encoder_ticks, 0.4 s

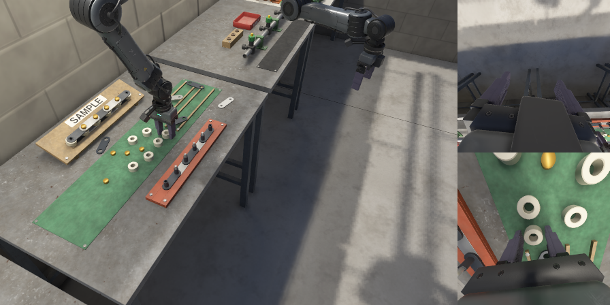R joints 11 73 -104 105 3 -33 -13, 36 -395 869, 0 0 -100, -96 -26 0, 45. L joints 17 -2 -7 84 0 -101 7, 526 185 1041, 0 0 -100, 0 -100 0, 94. Torso joints 686. Base. Camera 831 -975 1726, -45 54 -71, 76 65 2
2169,2875,870,3247,2079,1677,1903,45,2240,2024,1970,3001,2048,902,2129,94,686,0,0,2048

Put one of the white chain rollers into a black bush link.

2169,2876,870,3247,2078,1678,1904,0,2240,2024,1970,3001,2048,902,2129,94,686,0,0,2048
